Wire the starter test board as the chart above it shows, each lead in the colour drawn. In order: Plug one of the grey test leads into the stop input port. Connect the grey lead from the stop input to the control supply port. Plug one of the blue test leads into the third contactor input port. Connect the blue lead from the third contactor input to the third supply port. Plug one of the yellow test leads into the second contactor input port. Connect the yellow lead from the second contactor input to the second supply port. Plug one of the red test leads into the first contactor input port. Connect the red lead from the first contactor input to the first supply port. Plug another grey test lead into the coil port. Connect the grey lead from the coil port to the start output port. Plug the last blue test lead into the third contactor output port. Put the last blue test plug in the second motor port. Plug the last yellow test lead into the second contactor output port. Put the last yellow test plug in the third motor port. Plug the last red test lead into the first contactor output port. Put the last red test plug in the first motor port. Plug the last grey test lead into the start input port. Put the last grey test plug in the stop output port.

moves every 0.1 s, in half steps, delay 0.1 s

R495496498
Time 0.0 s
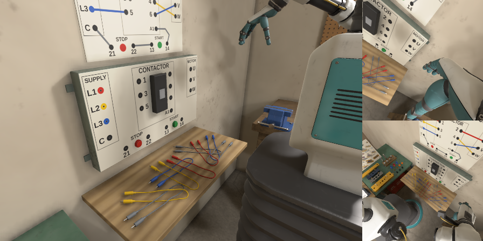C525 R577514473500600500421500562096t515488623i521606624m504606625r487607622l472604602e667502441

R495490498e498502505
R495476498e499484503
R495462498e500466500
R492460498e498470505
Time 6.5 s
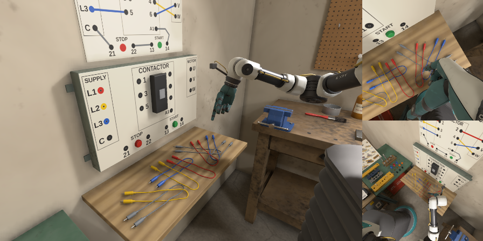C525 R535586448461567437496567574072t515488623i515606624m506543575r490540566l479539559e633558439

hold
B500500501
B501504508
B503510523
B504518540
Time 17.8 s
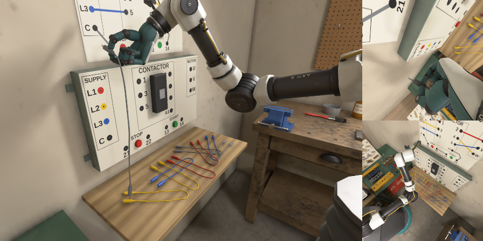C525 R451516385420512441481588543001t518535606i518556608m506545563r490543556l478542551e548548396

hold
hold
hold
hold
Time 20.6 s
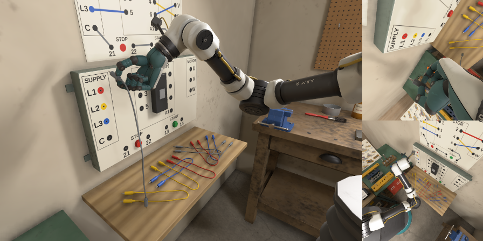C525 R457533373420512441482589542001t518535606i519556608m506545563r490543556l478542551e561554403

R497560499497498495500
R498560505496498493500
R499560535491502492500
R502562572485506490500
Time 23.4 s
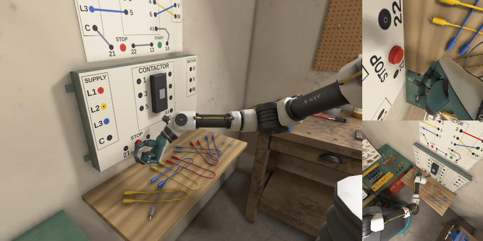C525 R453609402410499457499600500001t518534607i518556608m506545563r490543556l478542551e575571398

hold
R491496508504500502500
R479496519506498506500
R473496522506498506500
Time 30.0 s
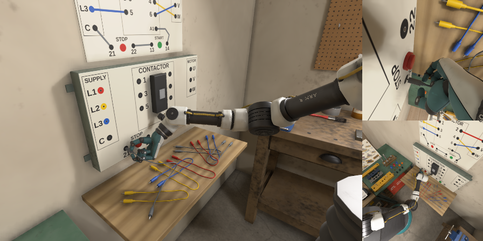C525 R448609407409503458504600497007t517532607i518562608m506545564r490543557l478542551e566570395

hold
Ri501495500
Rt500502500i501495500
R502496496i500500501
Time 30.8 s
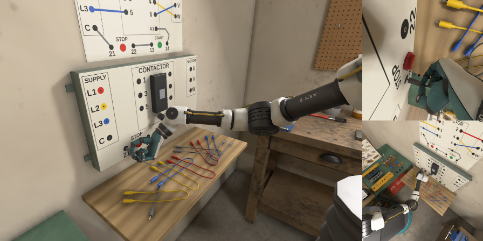C525 R448609407409503458504600497000t518536606i519555608m506543573r490540565l479539558e566570395

R497496502m500500497r500500497l501500497
R491496505m500500497r500500497
R489494509t501505497i501494497m500500497r500500497l500500498
R487494510t501507497i501493497m500500497r500500497l500500498
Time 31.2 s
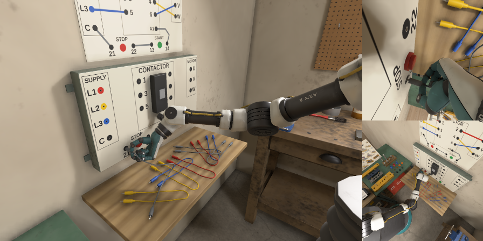C525 R447609407409503458504600497000t517536606i519554607m507543569r490540561l479539555e565570394

R484494512t502508496i502492496m500500497l500500498
R482494513t502509496i502491495m500500497r500501498l500501498
R484494509t502510495i502489494m500500497r500501498
R487492510501500502500t503511495m500501498l500501499
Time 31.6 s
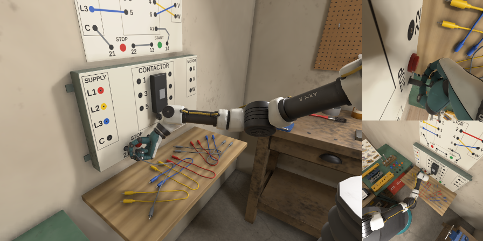C525 R446609407410503458505600496000t517537605i521554607m507543565r490540558l479540553e561569393

Ri501489494m500501498r499501499l500501499
Rt503511495m500501499
Rr500501499l500501499
R491492508t503509496i502491496m500500501r500501500l500501500
R495492503t502502499i500498499m500498503r500500502l501499503
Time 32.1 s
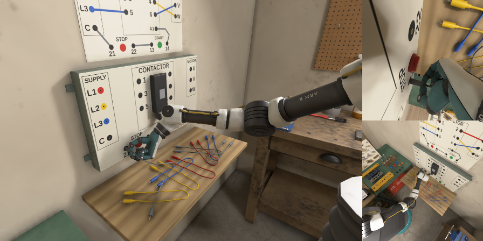C525 R446609408409503458505600496000t516537605i519554606m507545563r490542557l478541551e560569392

R498492501t501495501i498507501m500499509r500499507l501498507
R502492499t501492503i497510501m500500509r500499505l500499504
R511494499t501491503i498510501m500500506l500499502
R522494499t501495501r500500502l500500502
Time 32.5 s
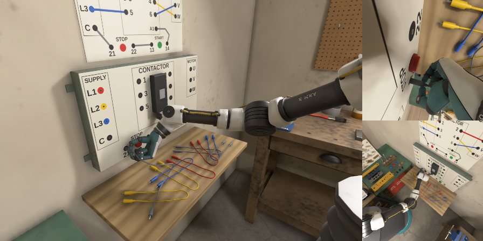C525 R446609408409502458504600496001t517535605i519558607m507543569r490541561l479540556e562569393

R538492499t500499499i499501500m500500502
R557492495t500501499i500499500r500500502l500500502
R566488483504496502500t500500499i500499500r500500502
R562480472508488502500i500501500
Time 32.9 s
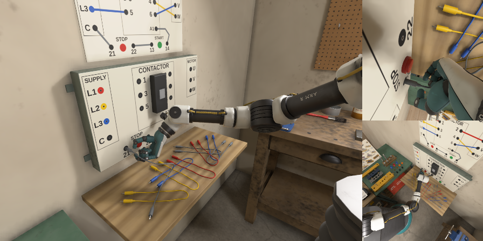C525 R452609408409503458504600497011t518529607i517565608m507543574r490541564l478540558e571568399

R551472455515480503500i500501500l501500501
R541468442521474504500
R535468432524468505500
R533472428522466506500
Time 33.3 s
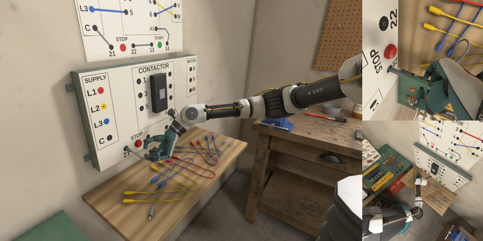C525 R463605400415505448502600507011t518529606i517566608m507543574r490541566l479539560e584561409

R534478430521466504500
R535484432519466505500
R535488436520466507500
R533492440521466509500
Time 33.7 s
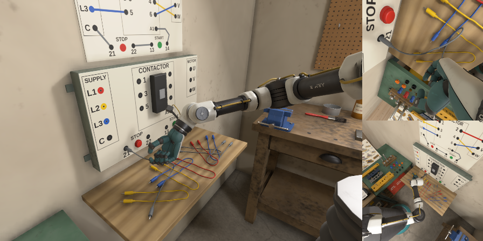C525 R471601386428512431495598521011t518528606i518566608m507543574r490541566l479539560e587553413

R529494449522466511500
R524496457520466511500
R520498466520468511500
R515500473521470513500
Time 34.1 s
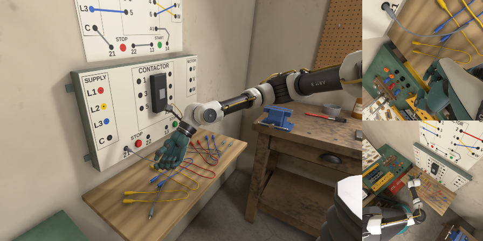C525 R477600376445518419482593532011t518528606i518566608m507543574r490541566l479539560e588550415

R511502482523472517500
R506504490523472517500
R502508496522472518500
R496510500522474519500
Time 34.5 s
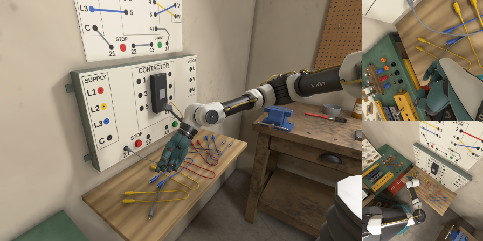C525 R480601372458525413468586540011t518528606i518566608m507543574r490541566l479539560e588552414

R493512504522474519500
R491514508524474518500
R490516510524476518500
R488520511525476520500
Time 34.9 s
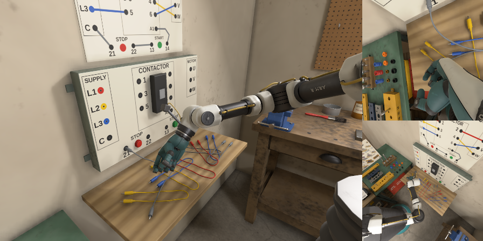C525 R479605373473536411447572545011t518528606i518566608m507543574r490541566l479539560e588558411

R489526509525476520500
R491528508524476518500
R491530505524476518500
R493532504524474518500
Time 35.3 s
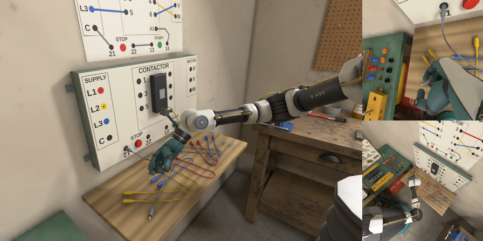C525 R478610375482548414431556546011t518528606i518566608m507543574r490541566l479539560e586566406

R496534498526474517500
R500534496526474517500
R503534494525476516500
R508532493525476516500
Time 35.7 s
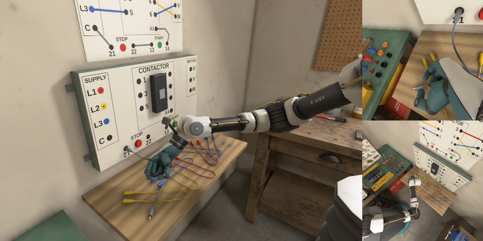C525 R477618376490560421417539540011t518528606i518566608m507543574r490541566l479539560e584572401

R511528491528476516500
R515526489528474516500
R522520485526476517500
R528514484526476517500
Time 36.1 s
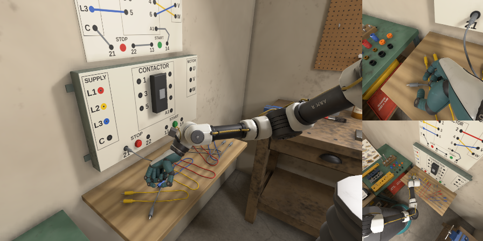C525 R479625375496573432407522530011t518528606i518566608m507543574r490541566l479539560e585576397

R533506481527476519500
R536498475524476518500
R521500477518480515500
R491506484511486512500
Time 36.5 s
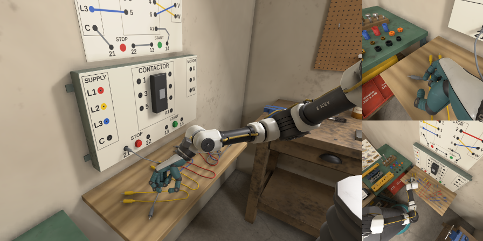C525 R484628373496583444402508519011t518528606i517566608m507543574r490541566l479539560e592577399

R459514493506492506500
R436520501
R441518501
R468510500
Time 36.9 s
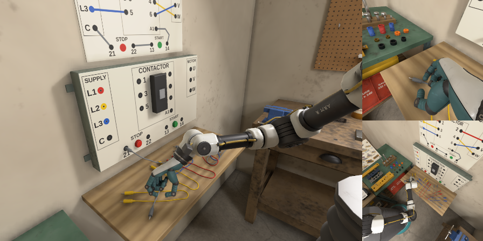C525 R479631371495586450400500510011t518528606i518566608m507543574r490541566l479539560e586582392

hold
hold
R503494498
R500498496
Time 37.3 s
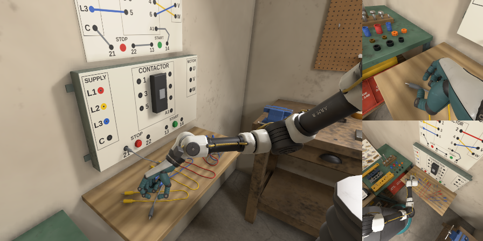C525 R475633371495586450400500510011t518528606i517566608m507543574r490541566l479539560e582584388

R493518488501500502500
R488538479
R489542476
R492534482
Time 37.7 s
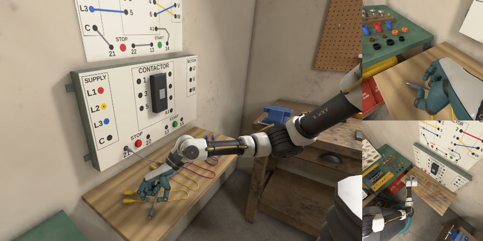C525 R474636370495586450400500510011t518528606i517566608m507543574r490541566l479539560e581586385

R497526490503500501500
R501522497
R502510499
R501502497500500500500
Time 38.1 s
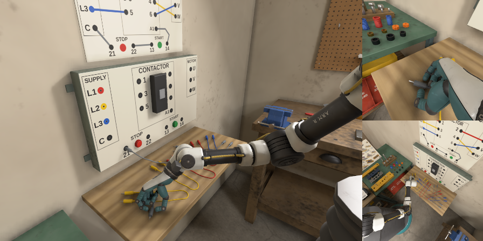C525 R472643368495587451400499510011t518528606i517566608m507543574r490541566l479539560e579589380

hold
Rt500505500i501495500
hold
Ri500495500
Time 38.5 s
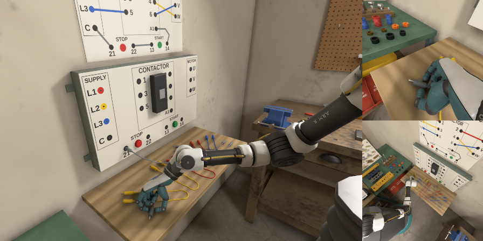C525 R472643368494587451400499510010t518529606i518565608m507543574r490541566l479539560e578589379

Ri500495500
Ri500495500
Rt500502500i501495500
Rt500501499i501497498
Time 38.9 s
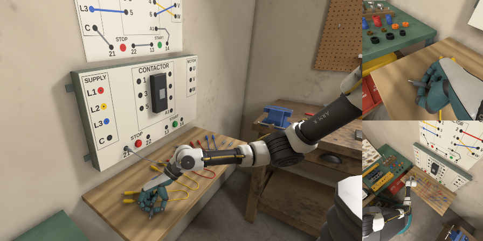C525 R472643368494587451400499510003t518533606i518558608m507543574r490541566l479539560e578589379

Rt501509496i502491495m500500497r500500498l500500498
Rt502514492i503486491r500500497
Rt502515492i503486491m500500497l500500497
Rt502515492i503486491m500500497r500500497
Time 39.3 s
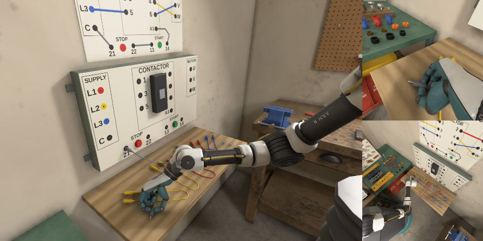C525 R472643368494587451400499510001t518534606i519556607m507543572r490541564l479539558e578589379

R503498498m500500497r500500497l501500498
Rm500500497l501501498
Ri503485491m500500497r500500497l501501498
hold
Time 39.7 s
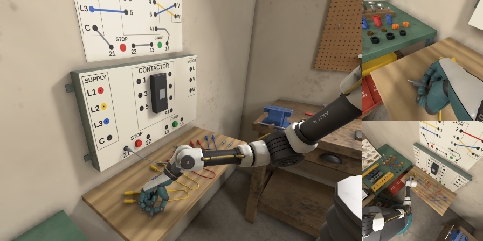C525 R472643368495587451400499510000t518535606i519557608m507544569r490541561l479540555e578589379

Rm500500497r500501497l500500498
hold
Rt502515492m500500497r500501497l500500498
hold
